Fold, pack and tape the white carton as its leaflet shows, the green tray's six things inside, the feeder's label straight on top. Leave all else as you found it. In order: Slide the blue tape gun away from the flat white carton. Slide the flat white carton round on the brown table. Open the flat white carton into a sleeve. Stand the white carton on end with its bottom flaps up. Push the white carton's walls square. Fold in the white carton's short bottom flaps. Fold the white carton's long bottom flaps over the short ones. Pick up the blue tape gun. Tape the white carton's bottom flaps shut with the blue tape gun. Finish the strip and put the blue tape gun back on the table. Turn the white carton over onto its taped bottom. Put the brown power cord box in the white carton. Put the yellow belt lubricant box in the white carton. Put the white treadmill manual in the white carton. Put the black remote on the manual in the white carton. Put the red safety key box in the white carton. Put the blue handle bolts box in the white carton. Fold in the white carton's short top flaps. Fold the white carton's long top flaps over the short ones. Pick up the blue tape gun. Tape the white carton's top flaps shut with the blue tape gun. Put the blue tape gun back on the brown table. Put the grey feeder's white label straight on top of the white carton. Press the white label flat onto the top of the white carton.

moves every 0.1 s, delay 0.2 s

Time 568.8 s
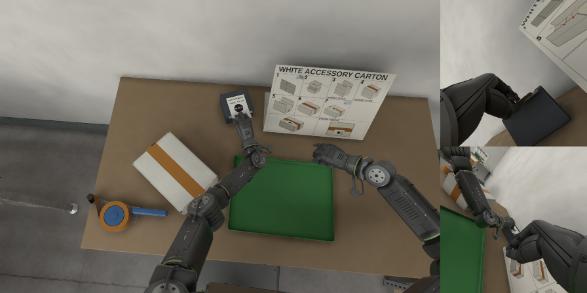C571 R581718314472594520423465553000t512534604i518542606m503541605r490542602l477575592e644676229 L522745367478557579515582445000t513465602i518456606m504455605r489456604l477459592e489708268

hold
Lt505467478i497525486r503511495
hold
hold
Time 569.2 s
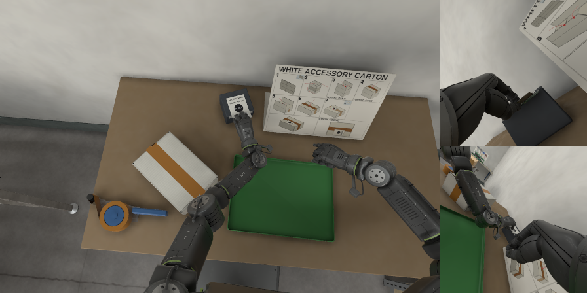C571 R581718314472594520423466553000t512534604i518542606m503541605r490542602l477575592e644676229 L522745367478556580515583446000t513465603i518457606m508455604r488457603l477460592e489708268

L499501498m497513493r504512494
L499497497
L499490496
L500483494t506467478m501510494r498508495
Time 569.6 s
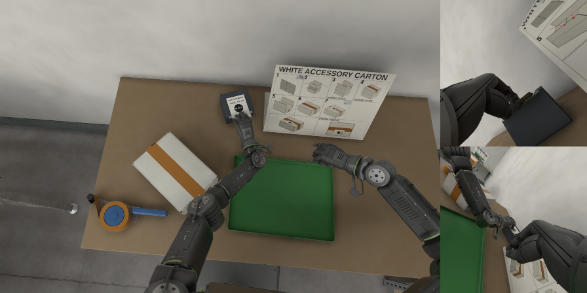C571 R581718314472594520423466553000t512534604i518542606m503541605r490542602l477575592e644676229 L522745367477556579515583446000t513465603i518457606m505456604r491457603l477460592e489708268

L501475492
L501469490m501507496
L501465489t504469479i497525485m499509495
L502462487t504471481m498511494r500499501
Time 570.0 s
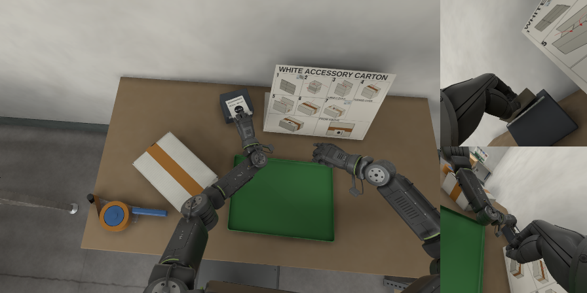C571 R581718314472594520423466553000t512534604i518542606m503541605r490542602l477575592e644676228 L522740366478558579515582444000t515462602i518457606m506457604r490464599l477460592e484710268

L503458484
L504457481
L503462481
L503470485
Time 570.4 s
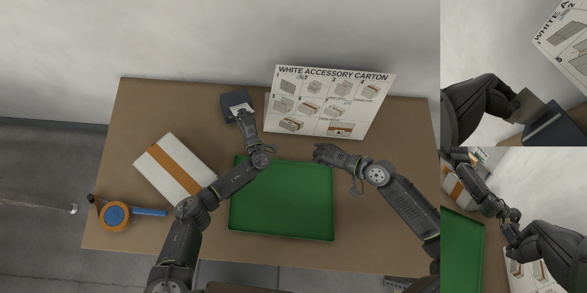C571 R581718314472594520423466553000t512534604i518542606m503541605r490542602l477575592e644676228 L523728362478558579515582444000t514463602i518456606m503457604r490464599l477460592e478712267

L501481491
hold
hold
hold
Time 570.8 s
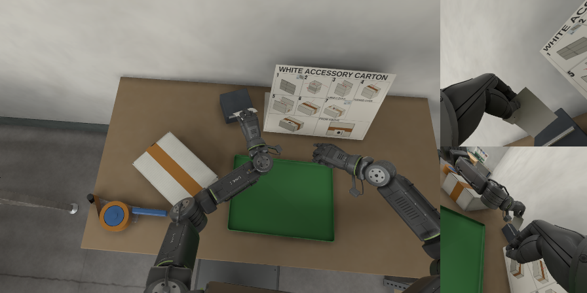C571 R581718314472594520423466553000t512534604i518542606m503541605r490542602l477575592e644676228 L524719358478558579515582444000t514463602i518457606m503457604r490464599l477460592e475713266

Lt503471481i497526485m501510494
hold
R498499500 L499499498
R494500504 L500497495501502500500e496499502
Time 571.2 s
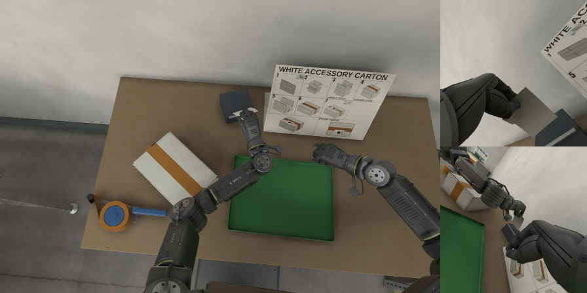C571 R581718314472594520423466553000t512534604i518542606m503541605r490542602l477575592e644676228 L524719357478558579515582445000t514463602i518457606m503457604r490464599l477460592e475713266

R489501511 L501495492501503501500
R480503522 L503492488500505501500
R471504533 L504489484500507502500
R461506545 L506486480500509502500
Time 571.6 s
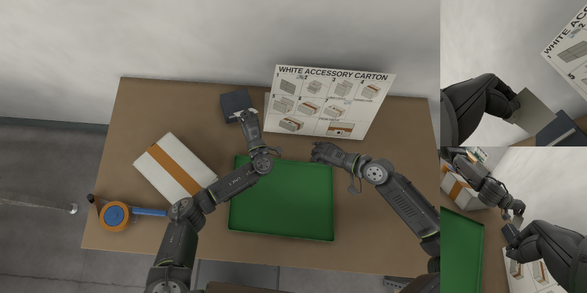C571 R579719316472594520423466553000t512534604i518542606m503541605r490542602l477575592e644677230 L525718356479557580514582445000t514463602i518457606m504456604r490464599l477460592e473713266

R454507554 L507484476501511503500e484507491
R450508559 L508483474501512503500t503472482i497527484e486511487
R448507560 L508482473501512503500e489513483
R451507555 L507483475501511502500e492513483
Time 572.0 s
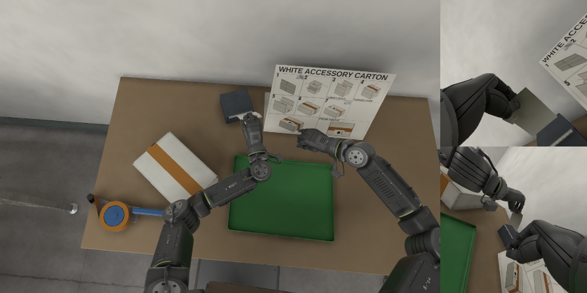C571 R568721330471594519423466553000t512534604i518542606m503541605r490542602l477575592e635681243 L528714350486556581506582444000t514463602i518457606m504456604r490464599l477460592e469714264

R457506549 L506484478501510502500e492509486
R466504538 L505487482501508502500
R475503528 L504490486501507502500
R484501516 L502494490
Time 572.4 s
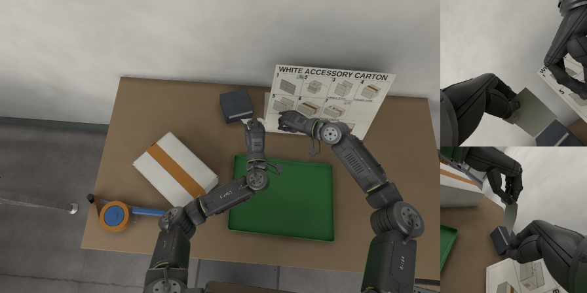C571 R554724348471594519423466553000t512534604i518542606m503541605r490542602l477575592e617683260 L530708343494556583497583444000t514463602i518457606m504456604r490464599l477460592e466718259

hold
hold
hold
Lt502472483m501511493
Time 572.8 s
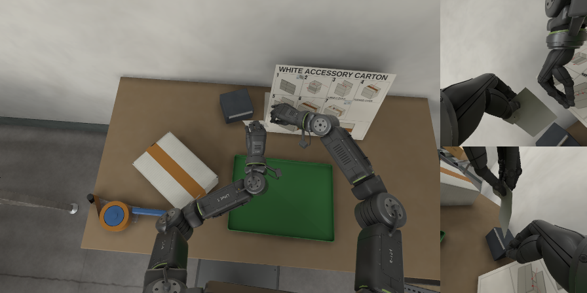C571 R549724353472594519423466553000t512534604i518542606m503541605r490542602l477575592e607683265 L531707340497555583493583445000t514463602i518457606m504456604r490464599l477460592e464719258

L500499499
hold
hold
L500499499m503510494
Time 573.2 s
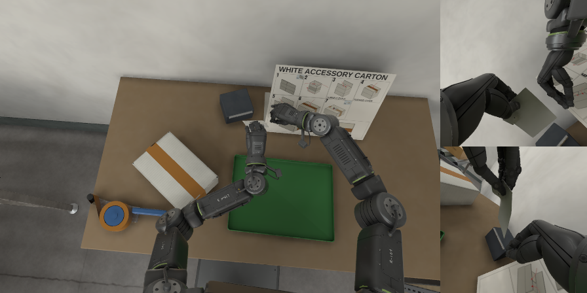C571 R549724354472594520423466553000t512534604i518542606m503541605r490542602l477575592e607683265 L531707340497555583493583445000t513463602i518457606m502457604r490464599l477460592e463719258

L501499499
hold
hold
hold
hold
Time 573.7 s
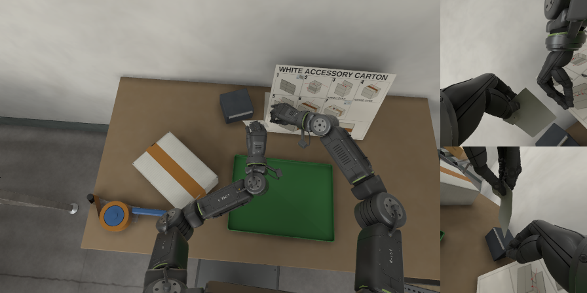C571 R549724354472594520423466553000t512534604i518542606m503541605r490542602l477575592e607683265 L531707340497555583493583445000t513463602i518457606m501457604r490464599l477460592e464719258

B500499503
B499498511
B498495522
B498493533
B497490544
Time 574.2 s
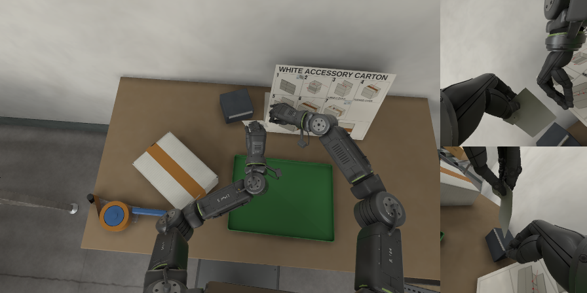C571 R547724354471594519422466552000t512534604i518542606m503541605r490542602l477575592e606683266 L530707340496555583494583445000t513463602i518457606m501457604r490464599l477460592e463719257

B496488554
B496486562
Lt502472483 B496485568
B495484574
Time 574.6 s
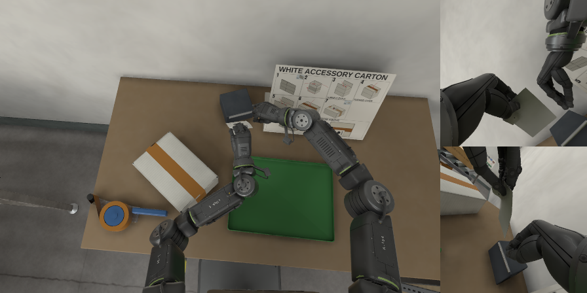C571 R530724354469594515416466542000t512534604i518542606m503541605r490542602l477575592e599683275 L515707338486555582501583444000t513463602i518457606m501457604r490464599l477460592e459719247

B495483577
B495483578
B496483578
B496484575
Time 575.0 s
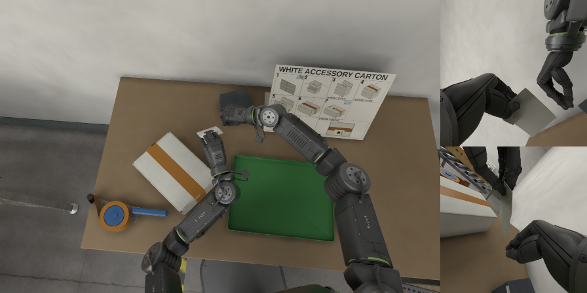C571 R497724348466594507408466520000t512534604i518542606m503541605r490542602l477575592e582683290 L486707329466555576515583446000t512463602i518457606m501457604r490464599l477460592e455719225

Li497527483m503511493 B495484571
B495486565
B496487558
B497489549
